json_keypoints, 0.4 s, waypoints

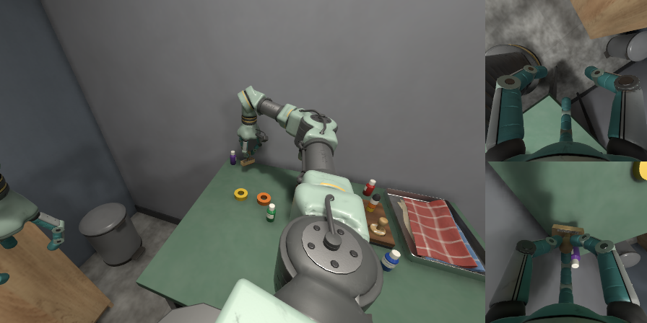R 394 -702 96, 4 -8 -100, 77 64 -2, 16, tips 0 -15 146, 14 8 146, -15 9 146. L 533 -41 183, 16 13 -98, 98 6 16, 67, tips 0 41 146, 36 -21 147, -36 -21 146. Base. Head -60 34. Camera 70 -81 534, 41 -71 -57, -87 -50 0
{"right": {"points": [389.3, -692.8, 215.9, 380.3, -713.4, 96.7, 408.3, -690.4, 96.1], "thumb": [0.0, -15.3, 146.1], "index": [13.7, 7.5, 145.6], "middle": [-15.2, 8.6, 146.0]}, "left": {"points": [514.0, -57.3, 300.5, 575.3, -38.8, 190.2, 490.0, -44.0, 175.9], "thumb": [0.0, 41.2, 146.3], "index": [35.7, -20.7, 146.9], "middle": [-36.0, -20.6, 146.3]}, "base": [0.0, 0.0, 0.000], "head": [-1.052, 0.601]}

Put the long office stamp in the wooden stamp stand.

{"right": {"points": [321.8, -653.3, 249.7, 316.1, -668.4, 130.3, 335.0, -657.6, 130.0], "thumb": [0.0, -9.4, 142.8], "index": [6.6, 3.4, 141.9], "middle": [-7.2, 4.1, 142.0]}, "left": {"points": [513.7, -57.3, 300.7, 575.2, -38.7, 190.4, 489.5, -44.0, 176.1], "thumb": [0.0, 41.9, 146.3], "index": [35.8, -20.9, 146.8], "middle": [-36.1, -20.8, 146.3]}, "base": [0.1, 0.1, 0.000]}
